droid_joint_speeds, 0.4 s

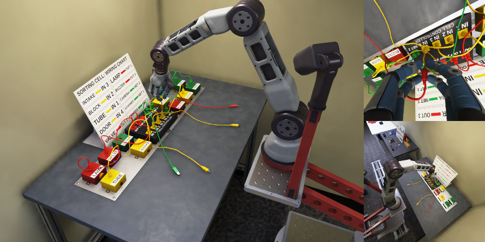R joints -1 24 100 -13 46 -58, 892 -31 172, 18 -16 -97, 40 91 -7, 4, tips 18 -10 147, 18 10 147, -18 12 147, -18 -12 147. Torso joints 345. Base. Camera 270 1028 930, 35 -72 -60, -91 -42 -2

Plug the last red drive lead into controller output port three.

[-0.24, 0.21, -0.05, -0.59, -0.46, 0.94, 0.97, 0.000, 0.000, 0.000, 0.000, 0.000, 0.000, 0.000, -0.005, -0.003, 0.000, 0.003, -0.003, 0.000, 0.000, 0.000, 0.000]
